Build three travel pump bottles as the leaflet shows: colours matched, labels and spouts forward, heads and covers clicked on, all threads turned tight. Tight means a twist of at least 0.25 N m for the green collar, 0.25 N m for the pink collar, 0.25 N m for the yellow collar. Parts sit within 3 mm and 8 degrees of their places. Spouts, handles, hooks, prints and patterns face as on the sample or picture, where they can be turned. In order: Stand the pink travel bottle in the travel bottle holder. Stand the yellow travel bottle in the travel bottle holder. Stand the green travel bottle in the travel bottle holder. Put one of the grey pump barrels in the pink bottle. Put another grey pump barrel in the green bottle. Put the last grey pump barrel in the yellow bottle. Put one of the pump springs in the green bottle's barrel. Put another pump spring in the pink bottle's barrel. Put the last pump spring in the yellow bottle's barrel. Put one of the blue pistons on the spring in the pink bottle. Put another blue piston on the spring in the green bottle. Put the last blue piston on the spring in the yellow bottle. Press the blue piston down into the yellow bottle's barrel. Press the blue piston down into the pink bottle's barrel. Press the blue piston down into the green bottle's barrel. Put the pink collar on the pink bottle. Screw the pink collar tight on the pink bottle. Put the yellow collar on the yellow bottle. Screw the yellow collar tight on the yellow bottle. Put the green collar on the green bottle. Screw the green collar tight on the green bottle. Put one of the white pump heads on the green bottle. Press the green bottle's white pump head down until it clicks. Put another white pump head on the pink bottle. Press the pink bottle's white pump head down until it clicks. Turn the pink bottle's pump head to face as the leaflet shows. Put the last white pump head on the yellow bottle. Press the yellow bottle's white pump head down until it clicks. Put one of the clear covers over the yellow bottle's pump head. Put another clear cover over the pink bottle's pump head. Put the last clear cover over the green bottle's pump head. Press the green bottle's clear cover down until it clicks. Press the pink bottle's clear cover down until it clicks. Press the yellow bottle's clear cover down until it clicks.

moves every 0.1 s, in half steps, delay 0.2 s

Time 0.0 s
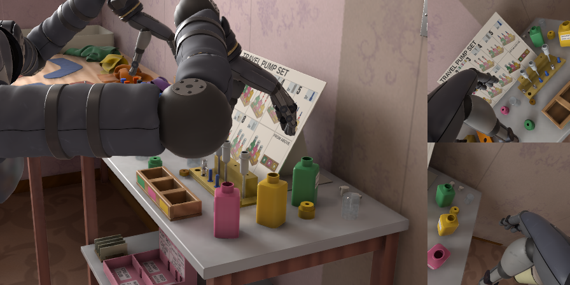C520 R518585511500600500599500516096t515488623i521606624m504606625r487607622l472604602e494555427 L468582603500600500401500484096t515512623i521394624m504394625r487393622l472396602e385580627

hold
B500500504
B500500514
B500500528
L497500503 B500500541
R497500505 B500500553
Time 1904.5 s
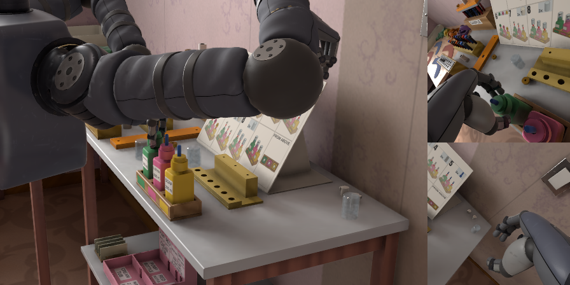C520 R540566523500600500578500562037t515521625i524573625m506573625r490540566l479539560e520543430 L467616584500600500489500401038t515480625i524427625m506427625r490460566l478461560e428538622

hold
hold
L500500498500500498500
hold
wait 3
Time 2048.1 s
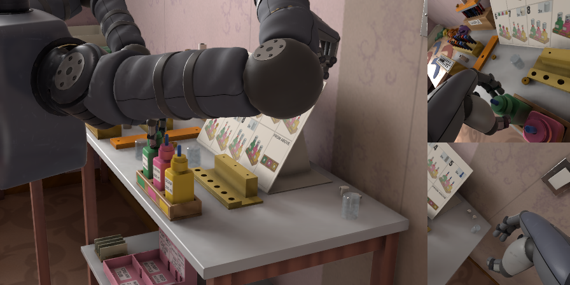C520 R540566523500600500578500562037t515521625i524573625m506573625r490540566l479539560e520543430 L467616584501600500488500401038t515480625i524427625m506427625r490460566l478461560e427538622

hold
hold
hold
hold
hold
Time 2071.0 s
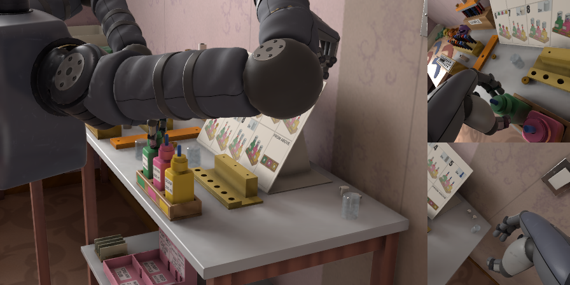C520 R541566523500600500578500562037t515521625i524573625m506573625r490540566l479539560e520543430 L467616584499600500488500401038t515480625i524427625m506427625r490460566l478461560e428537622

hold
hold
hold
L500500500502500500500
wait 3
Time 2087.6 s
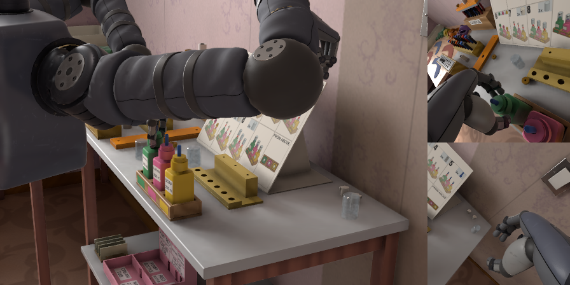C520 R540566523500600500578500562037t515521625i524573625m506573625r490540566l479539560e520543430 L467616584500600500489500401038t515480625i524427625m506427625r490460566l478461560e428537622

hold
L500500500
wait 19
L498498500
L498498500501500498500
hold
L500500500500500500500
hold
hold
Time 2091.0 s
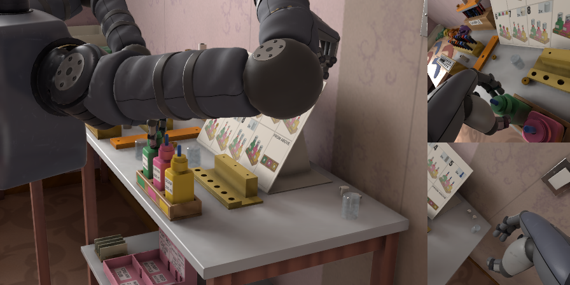C520 R540566523500600500578500562037t515521625i524573625m506573625r490540566l479539560e520543430 L467616584500600500489500401038t515480625i524427625m506427625r490460566l478461560e428537622

L498500500
hold
L500500500
hold
hold
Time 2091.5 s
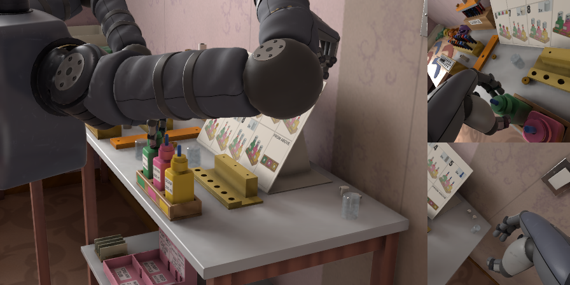C520 R540566523500600500578500562037t515521625i524573625m506573625r490540566l479539560e520543430 L467616584500600500489500401038t515480625i524427625m506427625r490460566l478461560e428538622

L498500500
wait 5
L500498498501500498500
hold
hold
hold
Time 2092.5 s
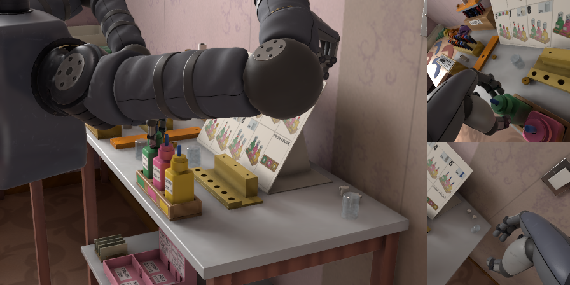C520 R540566523500600500578500562037t515521625i524573625m506573625r490540566l479539560e520543430 L467616584501600500489500401038t515480625i524427625m506427625r490460566l478461560e428537622

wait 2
L500500502
L500502502499500502500
hold
L500500500
hold
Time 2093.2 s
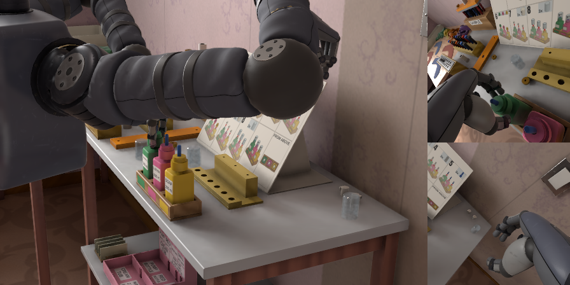C520 R540566523500600500578500562037t515521625i524573625m506573625r490540566l479539560e520543430 L467616584500600500489500401038t515480625i524427625m506427625r490460566l478461560e428538622

hold
hold
hold
hold
L500500498
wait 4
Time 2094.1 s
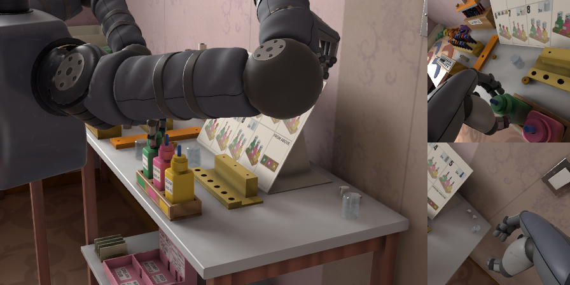C520 R540566523500600500578500562037t515521625i524573625m506573625r490540566l479539560e520543430 L467616584500600500489500401038t515480625i524427625m506427625r490460566l478461560e428538622

hold
hold
hold
L498498500
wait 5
L500502502
L500502502501500498500
hold
hold
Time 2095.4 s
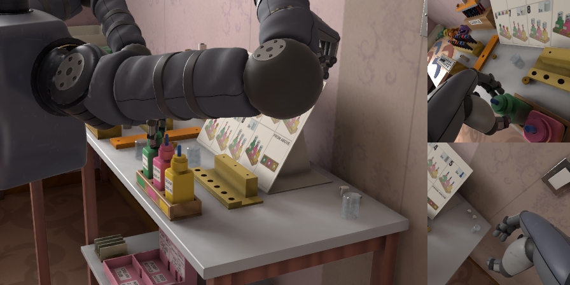C520 R540566523500600500578500562037t515521625i524573625m506573625r490540566l479539560e520543430 L467616584500600500489500401038t515480625i524427625m506427625r490460566l478461560e427538622

hold
hold
L500498498499500502500
hold
hold
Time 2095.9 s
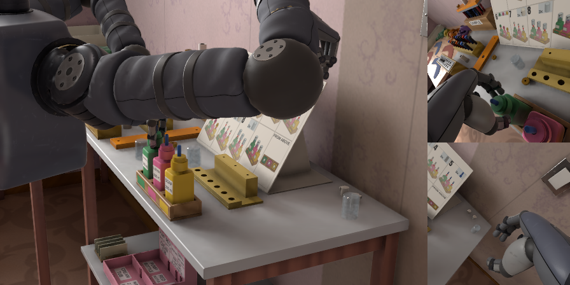C520 R540566523500600500578500562037t515521625i524573625m506573625r490540566l479539560e520543430 L467616584501600500489500401038t515480625i524427625m506427625r490460566l478461560e428538622

L500500500
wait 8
L500502502
hold
hold
hold
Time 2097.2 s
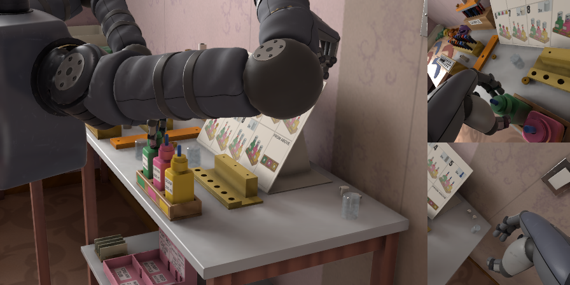C520 R540566523500600500578500562037t515521625i524573625m506573625r490540566l479539560e520543430 L467616584500600500489500401038t515480625i524427625m506427625r490460566l478461560e428538622

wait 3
L498498499501500498500
hold
L500498500500500500500
L500500500
hold
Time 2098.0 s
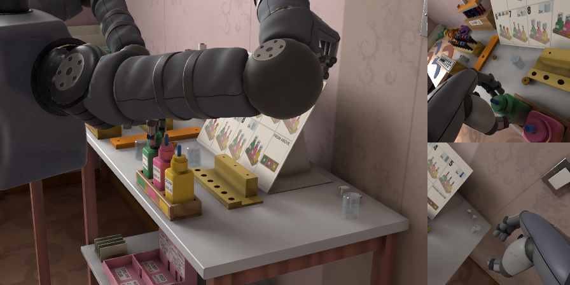C520 R540566523500600500578500562037t515521625i524573625m506573625r490540566l479539560e520543430 L467616584501600500488501401038t515480625i524427625m506427625r490460566l478461560e428538622

hold
hold
hold
hold
hold
L500500502
hold
hold
hold
hold
hold
L500500498
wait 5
L500500500499500502500
hold
hold
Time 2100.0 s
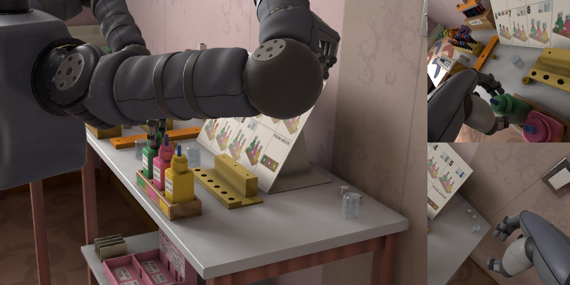C520 R540566523500600500578500562037t515521625i524573625m506573625r490540566l479539560e520543430 L467616584500600500489500401038t515480625i524427625m506427625r490460566l478461560e428538622

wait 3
L499500502
L499500502501500498500
hold
hold
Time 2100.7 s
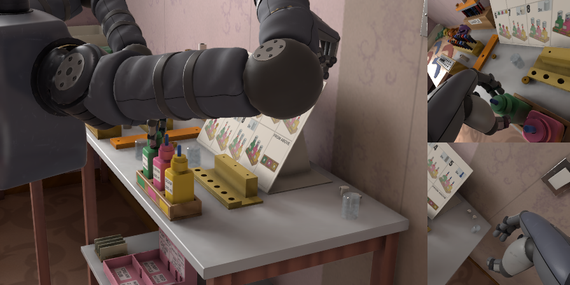C520 R540566523500600500578500562037t515521625i524573625m506573625r490540566l479539560e520543430 L467616584499600500489499401038t515480625i524427625m506427625r490460566l478461560e427538622

hold
hold
L500498500
L500498498
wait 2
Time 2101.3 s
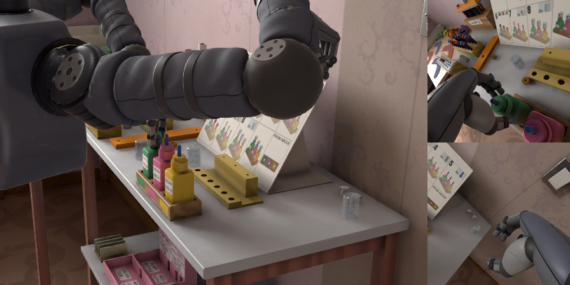C520 R540566523500600500578500562037t515521625i524573625m506573625r490540566l479539560e520543430 L467616584500600500489500401038t515480625i524427625m506427625r490460566l478461560e427538622

L500500500
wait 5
L500500502500500502500
hold
L500500500
hold
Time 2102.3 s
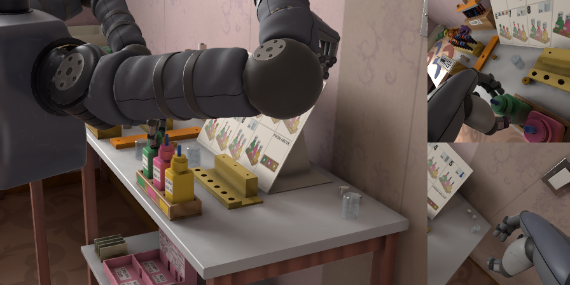C520 R540566523500600500578500562037t515521625i524573625m506573625r490540566l479539560e520543430 L467616584500600500489500401038t515480625i524427625m506427625r490460566l478461560e428538622

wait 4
L500500498498500499500
hold
L498500500
hold
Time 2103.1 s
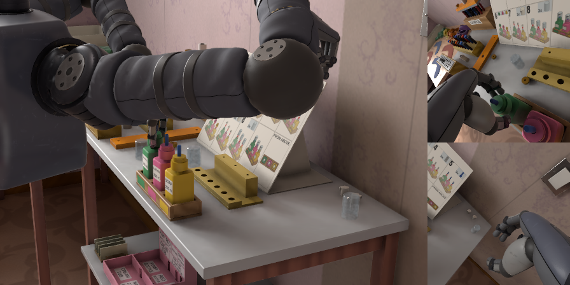C520 R540566523500600500578500562037t515521625i524573625m506573625r490540566l479539560e520543430 L467616584500600499489499401038t515480625i524427625m506427625r490460566l478461560e428538622

hold
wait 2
L500500500502500500500
hold
hold
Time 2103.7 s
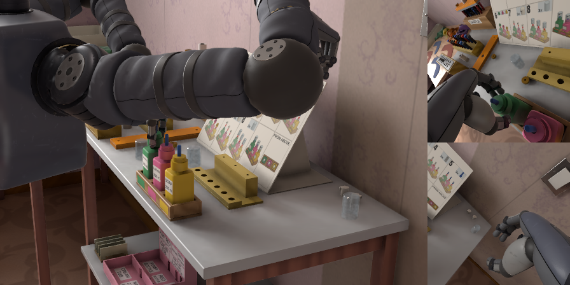C520 R540566523500600500578500562037t515521625i524573625m506573625r490540566l479539560e520543430 L467616584500600499489499401038t515480625i524427625m506427625r490460566l478461560e427538622

L500500502
hold
hold
L500500500500500502500
hold
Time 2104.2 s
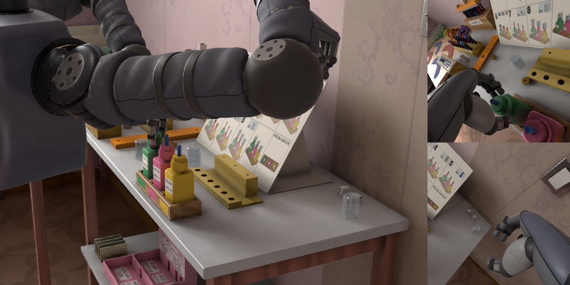C520 R540566523500600500578500562037t515521625i524573625m506573625r490540566l479539560e520543430 L467616584500600500489500401038t515480625i524427625m506427625r490460566l478461560e428538622

hold
hold
L500500500
hold
L500500498500500498500
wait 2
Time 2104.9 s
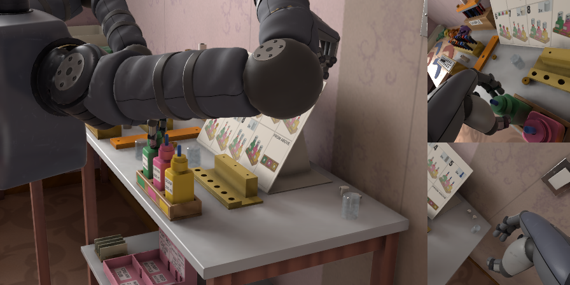C520 R540566523500600500578500562037t515521625i524573625m506573625r490540566l479539560e520543430 L467616584499600500489500401038t515480625i524427625m506427625r490460566l478461560e428538622

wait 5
L499500502
hold
hold
hold
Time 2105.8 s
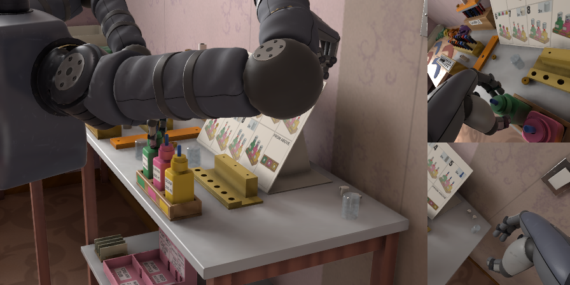C520 R540566523500600500578500562037t515521625i524573625m506573625r490540566l479539560e520543430 L467616584500600500489500401038t515480625i524427625m506427625r490460566l478461560e428538622

hold
hold
L500498498
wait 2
L500500500499500502500
hold
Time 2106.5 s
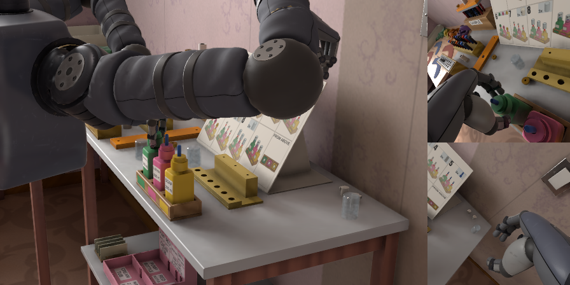C520 R540566523500600500578500562037t515521625i524573625m506573625r490540566l479539560e520543430 L467616584500600500489500401038t515480625i524427625m506427625r490460566l478461560e428538622

L500500500500500500500
hold
hold
hold
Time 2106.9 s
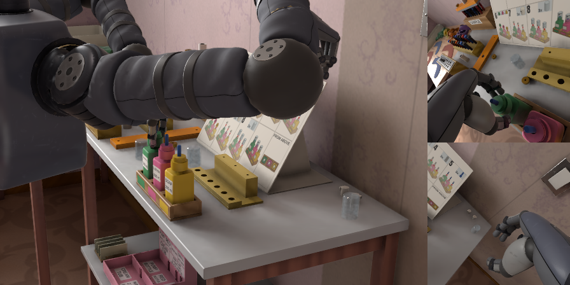C520 R540566523500600500578500562037t515521625i524573625m506573625r490540566l479539560e520543430 L467616584500600500489500401038t515480625i524427625m506427625r490460566l478461560e428538622

hold
hold
L498502500501500498500
hold
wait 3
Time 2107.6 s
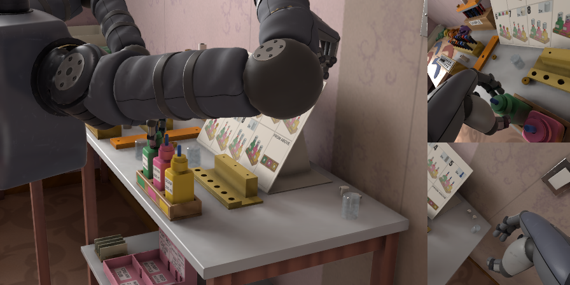C520 R540566523500600500578500562037t515521625i524573625m506573625r490540566l479539560e520543430 L467616584501600501489501401038t515480625i524427625m506427625r490460566l478461560e428538622

hold
L500498500
L500498500499500502500
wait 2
L500500500
hold
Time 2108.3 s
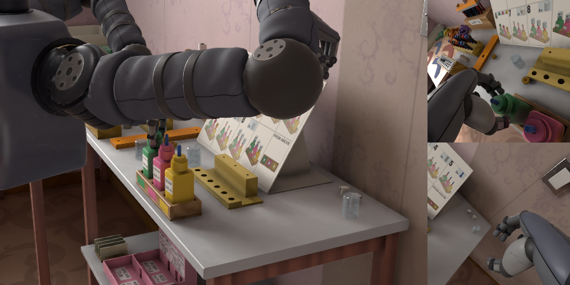C520 R540566523500600500578500562037t515521625i524573625m506573625r490540566l479539560e520543430 L467616584500600500489500401038t515480625i524427625m506427625r490460566l478461560e428538622

hold
hold
hold
hold
L500500500500500498500
hold
hold
hold
hold
L500500502
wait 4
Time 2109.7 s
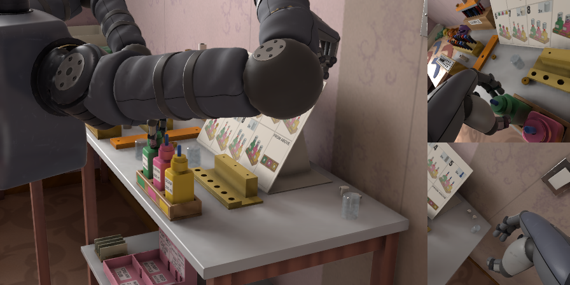C520 R540566523500600500578500562037t515521625i524573625m506573625r490540566l479539560e520543430 L467616584500600500489500401038t515480625i524427625m506427625r490460566l478461560e427538622

hold
L498500499502500500500
hold
hold
L500500500500500502500
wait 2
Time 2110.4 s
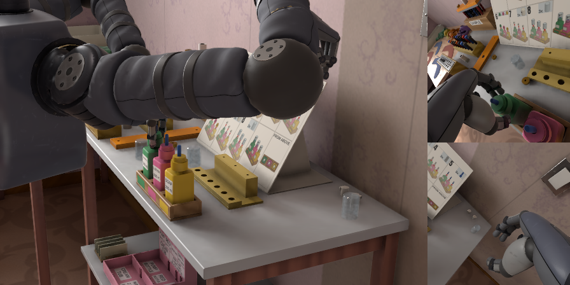C520 R540566523500600500578500562037t515521625i524573625m506573625r490540566l479539560e520543430 L467616584501600501489501401038t515480625i524427625m506427625r490460566l478461560e428538622

hold
hold
hold
L500500500498500500500
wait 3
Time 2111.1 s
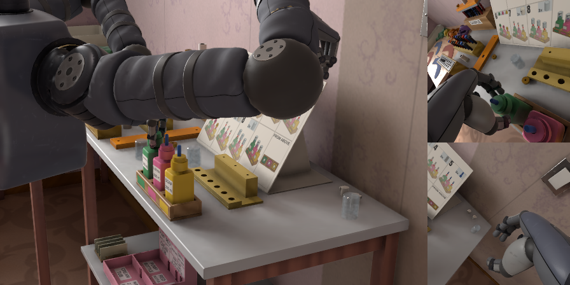C520 R540566523500600500578500562037t515521625i524573625m506573625r490540566l479539560e520543430 L467616584499600500489500401038t515480625i524427625m506427625r490460566l478461560e428538622

hold
L500498500500500498500
hold
hold
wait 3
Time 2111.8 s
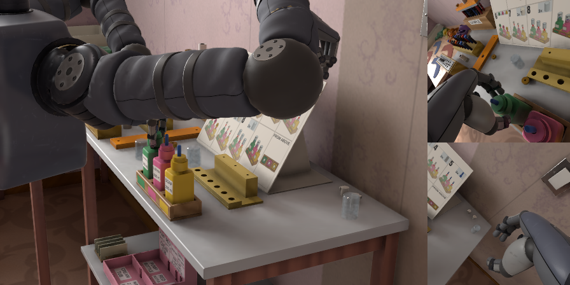C520 R540566523500600500578500562037t515521625i524573625m506573625r490540566l479539560e520543430 L467616584500600500489500401038t515480625i524427625m506427625r490460566l478461560e427538622

hold
L500502500502500500500
hold
L500500500
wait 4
